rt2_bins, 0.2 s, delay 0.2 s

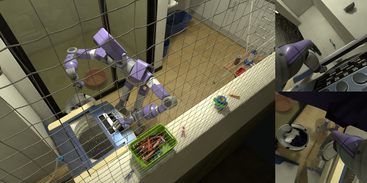R 400 -281 969, 51 -17 -84, -77 34 -53, 9, tips 15 30 124, 16 65 125, 7 43 74, -10 40 66. L 479 208 920, 79 -32 -53, -49 19 -85, 31, tips 15 -15 124, 15 -79 125, 6 -44 74, -10 -40 66. Base. Camera 933 803 2300, -49 -38 -79, -59 81 -2

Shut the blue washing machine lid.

0 128 128 128 128 128 128 231 128 128 128 128 128 128 128 128 128 128 128 128 121 130 130 129 128 128 183 128 128 128 128 128 128 128 128 128 128 128 128 128 128 128
